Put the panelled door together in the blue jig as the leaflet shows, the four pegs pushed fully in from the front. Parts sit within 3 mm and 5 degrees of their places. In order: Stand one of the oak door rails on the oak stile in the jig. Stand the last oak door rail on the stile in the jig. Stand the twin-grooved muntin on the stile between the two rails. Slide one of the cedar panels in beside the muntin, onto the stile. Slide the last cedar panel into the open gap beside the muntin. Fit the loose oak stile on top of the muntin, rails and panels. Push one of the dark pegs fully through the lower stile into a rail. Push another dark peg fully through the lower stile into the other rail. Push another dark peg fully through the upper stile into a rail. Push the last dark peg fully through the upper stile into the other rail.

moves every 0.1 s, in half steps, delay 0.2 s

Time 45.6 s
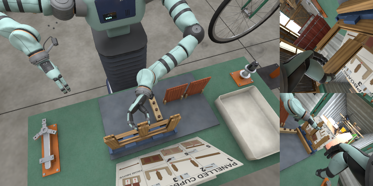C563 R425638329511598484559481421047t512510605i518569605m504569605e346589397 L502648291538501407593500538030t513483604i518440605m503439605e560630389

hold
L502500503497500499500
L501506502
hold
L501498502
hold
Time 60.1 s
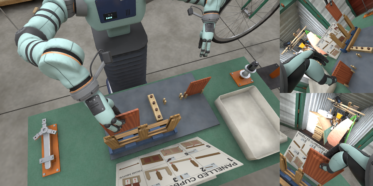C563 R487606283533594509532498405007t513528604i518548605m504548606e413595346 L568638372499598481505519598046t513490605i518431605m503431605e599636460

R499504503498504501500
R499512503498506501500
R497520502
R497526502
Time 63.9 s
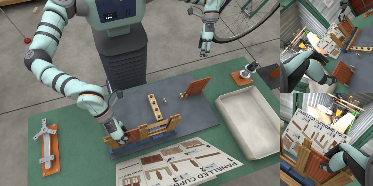C563 R486653284533594508529497404007t513528604i518548605m504548606e404620346 L568638373499598481505519598046t513490605i518431605m503431605e599636460

Rt501510497i500494497m500496498
Rt500503499i500498499m500499499
Rt500499500i500501500m500501500
Rt500499500i500501500m500501500
Rt500498500i500502500m500502500
Rt500498500i500503500m500503500
Rt500494500i500507500m500507500
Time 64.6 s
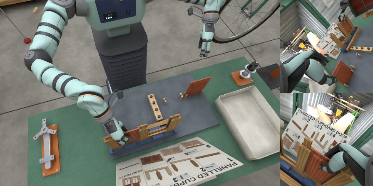C563 R486653284533594508529498404011t513526604i518549605m504549606e404620346 L568638372499598481505519598046t513490605i518431605m503431605e599636460

Rt500492500i500510500m500510500
Rt500495500
hold
hold
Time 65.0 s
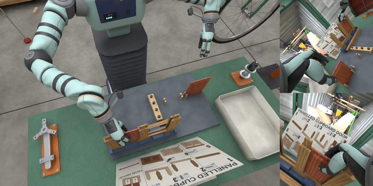C563 R486653284533594508529498404025t513520604i518557605m504557606e404620346 L568638372499598481505519598046t513490605i518431605m503431605e599636460

hold
L498498501t500497500i500503500m500503500
R497488502 L500502496500498504500t500495500i500508500m500508500
R497476502 L502510487502494508500i500505500m500505500
R499462503 L504520476505490511500t500495500i500505500m500505500
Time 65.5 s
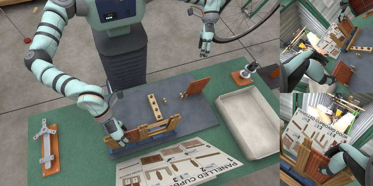C563 R486653284533594508529498404029t512519604i518560605m504560606e404620346 L568638372499598481505519598044t513489605i518432605m503432605e599636460

R498448504498500501500 L508528467506486517500t500496500i500505500m500504500
R491440508 L509534462508482521500t500496500i500504500e492526467
R481436514497498502500 L511536460507482519500m500501500
R463442527494494506500 L508538460507482519500t501488498i499508498m500504499
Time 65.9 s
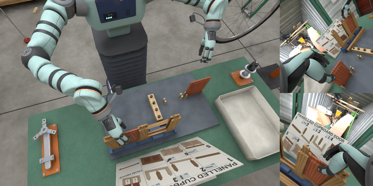C563 R486644284532594507529497404029t512519604i518560605m504560606e404616345 L569644366489598485494514599031t513483605i518440605m503439605e599638457

R448454541493490507500 L508538460508482521500t500498500i500502500m500501500
R434472550493490507500 L508534463507482519500i500499500
R424490556491490508500 L507532465506482517500
R421500558491488508500 L505524474504486514500
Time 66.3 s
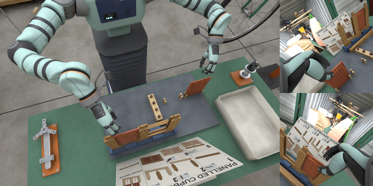C563 R478633290528596503534493406029t513519604i518560605m504560606e396610347 L572653357475596489479505598021t513477604i518444605m503442605e596643450

R422506560491488508500e417486541 L502514485501492509500
R422506560491488508500e417488548 L501506495500496504500
R420506561492488510500e423486554
R420508561492488510500
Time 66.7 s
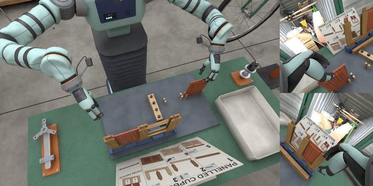C563 R460634302523597497542487410029t513519604i518560605m504560606e376608355 L572658351467594490471500596025t513480605i518441605m503441605e594647445

R422508560491488508500
R422510560491488508500
R422508560492490510500
R426506559494490509500
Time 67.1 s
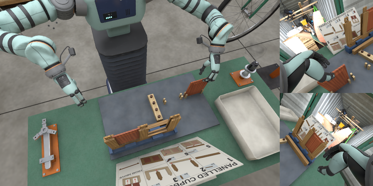C563 R443636315517598490550483415029t513519604i518560605m504560606e359604369 L572658351467594490470500596026t513480605i518441605m503441605e594647445

R432506553493490507500
R448504541494492506500
R466502528498494504500
R482500513
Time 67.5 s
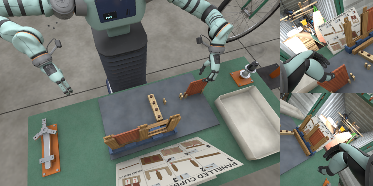C563 R427637327513598484557480420029t513519604i518560605m504560606e347592390 L572658352467594490470500596026t513480605i518441605m503441605e594647445

R495500503
hold
hold
L499496503
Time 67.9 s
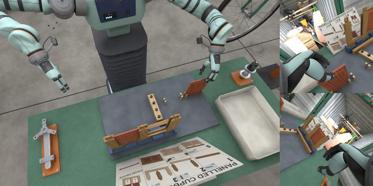C563 R424638329512598484559480422029t513519604i518560605m504560606e346588397 L573658351467594490470500596026t513480605i518441605m503441605e594647445

hold
L502496503
R500498504
L501496502
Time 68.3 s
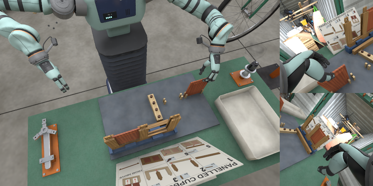C563 R424638329512598484559480421029t513519604i518560605m504560606e346588397 L572658351467594490470500596026t513480605i518441605m503441605e594647445

hold
hold
L499506503
L499518503e493520500
L499530503e489526502
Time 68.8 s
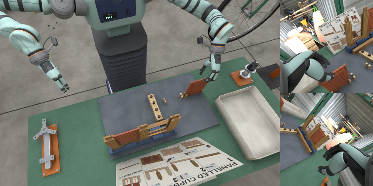C563 R424638329512598484559480421029t513519604i518560605m504560606e346588397 L573658351467594490470500596026t513480605i518441605m503441605e594647445

L501536502499500498500e487526506
L500536500
L499534503
L499524503
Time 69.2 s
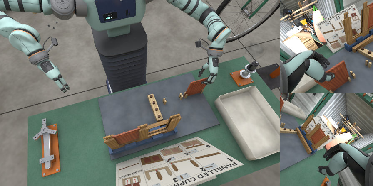C563 R424638329512598484559480421029t513519604i518560605m504560606e346588397 L573665351467594490470500596026t513480605i518441605m503441605e592652446

L499510503
L499502503
hold
hold
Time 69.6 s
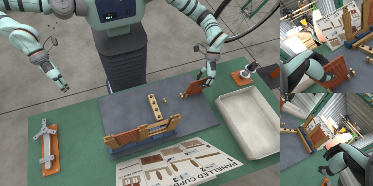C563 R424638329512598484559480421029t513519604i518560605m504560606e346588397 L573671351467594489470501596026t513480605i518441605m503441605e591655448

L498498501t500495500i500504500m500505500
hold
Lt500495500i500504500m500505500
Lt500495500i500505500m500505500
Lt500495500m500505500
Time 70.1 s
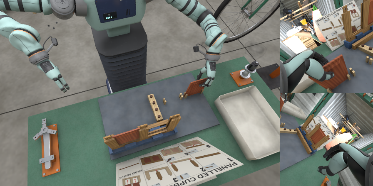C563 R424638329512598484559480421029t513519604i518560605m504560606e346588397 L573671351467594489470501596018t513476605i518445605m503445605e590655447

Lt500495500i500505500m500505500
Lt500495500i500505500m500505500
Lt500500499i500505500m500500499
Lt500496499i500501500m500502499
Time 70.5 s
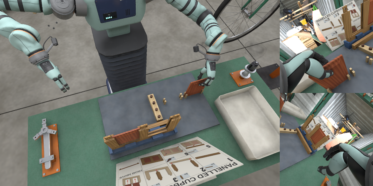C563 R424638329512598484559480421029t513519604i518560605m504560606e346588397 L573671351467594489470501596010t513472605i518449605m503450606e590655447

Lt501490497i500503498m500503498
Lt501484495i499506497m501505498
Lt501484495i499508497
L501492502t501486495m501506498
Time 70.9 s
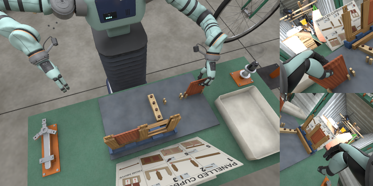C563 R424638329512598484559480421029t513519604i518560605m504560606e346588397 L573671351467594489470501596008t513471605i518450605m503450605e590655447

L499484503m500506498
L499474503
L499464503
L501458502
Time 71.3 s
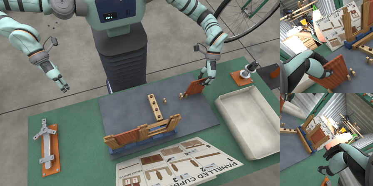C563 R424638329512598484559480421029t513519604i518560605m504560606e346588397 L573669351467594489470501596007t513470605i517450605m504450606e591654447

L499458503
L499462503
L499470503
L498478501e501494490
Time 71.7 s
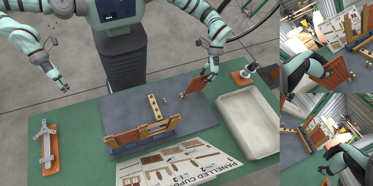C563 R424638329512598484559480421029t513519604i518560605m504560606e346588397 L573661351468594489470501596007t513470605i517450605m503450606e593649446

hold
L501496502
hold
hold
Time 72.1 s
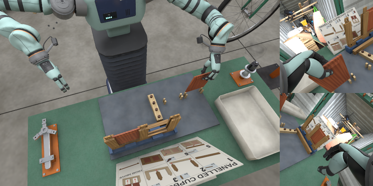C563 R424638329512598484559480421029t513519604i518560605m504560606e346588397 L573658351467594489470501596007t513470604i517450605m503450606e594647445

hold
hold
L498498501
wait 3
L490486495
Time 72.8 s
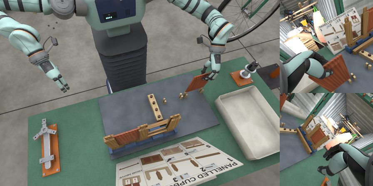C563 R424638329512598484559480421029t513519604i518560605m504560606e346588397 L573658351467594489470501596007t513470604i517450605m503450606e594647445

L480474482
R498496501 L466458467
L454444455499500498500
R498498501 L447436448
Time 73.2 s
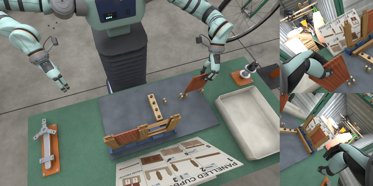C563 R425638329512598484559480421029t513519604i518560605m504560606e346588397 L570655348467594490470500596007t513470604i517450605m503450606e594646442

L444432443
L442430444497502499500e470464413
L442430444e465464416
L443430446497500499500e463458420
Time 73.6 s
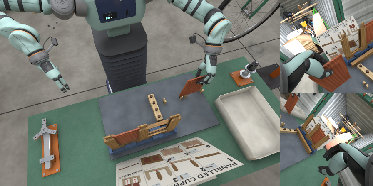C563 R424638329512598484559480421029t513519604i518560605m504560606e346588397 L558641336468594490471501596007t513470604i517450605m503450606e592638425

L443430446
L443430446497500499500
L442430444
L442430444497500499500
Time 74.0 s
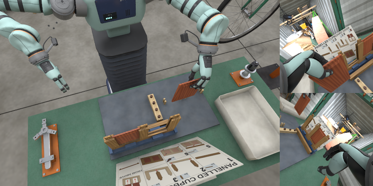C563 R424638329512598484559480421029t513519604i518560605m504560606e346588397 L546626323469594489471501596007t513470604i517450605m503450606e583628407

L445432445496500498500
L446434446
L443436446
L445448445496500500500
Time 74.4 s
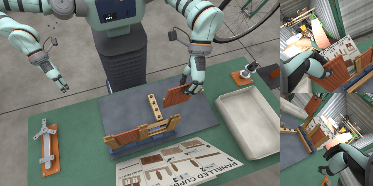C563 R424638329512598484559480421029t513519604i518560605m504560606e346588397 L535614311470595489472502596007t513470604i517450605m503450606e570615393

L446464446
L458488458
L471508471496500498500
L488514484
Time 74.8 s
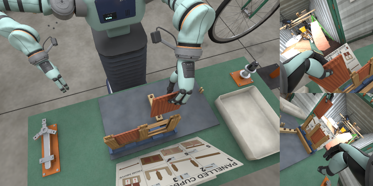C563 R424638329512598484559480421029t513519604i518560605m504560606e346588397 L521602297470595488472503596007t513470604i517450605m503450606e553602384

L500510496
L502504503
hold
hold
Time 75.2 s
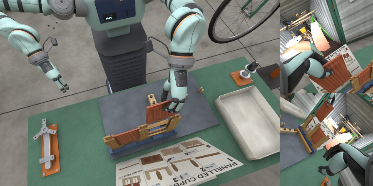C563 R424638329512598484559480421029t513519604i518560605m504560606e346588397 L518605293471595487472504596007t513470604i517450605m503450606e548602382

hold
hold
hold
L505496504
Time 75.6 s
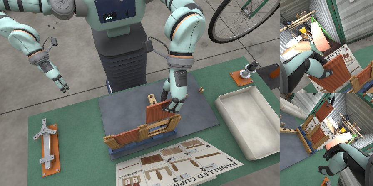C563 R424638329512598484559480421029t513519604i518560605m504560606e346588398 L517605294471595487472505596007t513470604i517450605m503450606e548602382

Li500509496m500506497
L503496505
hold
hold
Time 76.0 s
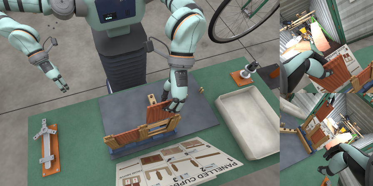C563 R424638329512598484559480421029t513519604i518560605m504560606e346588397 L518605294470595487472505596007t513470604i518451605m503451606e548602382

L503504505500502500500
L503512505
L503520505
L503524505
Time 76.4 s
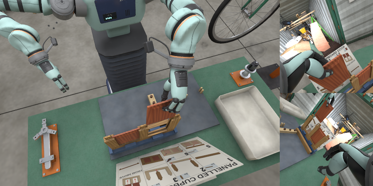C563 R424638329512598484559480421029t513519604i518560605m504560606e346588397 L518606294470595487473505596007t513470604i518451605m503451605e548603382

L503524505
L500522504
L500510504
hold
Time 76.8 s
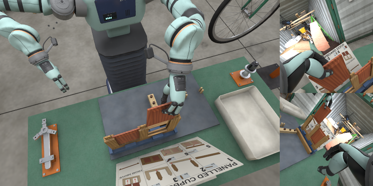C563 R424638329512598484559480421029t513519604i518560605m504560606e346588397 L518612294471595487473505596007t513470604i518451605m503451605e550607383

hold
L500498504501502502500
L500502504
L502504503
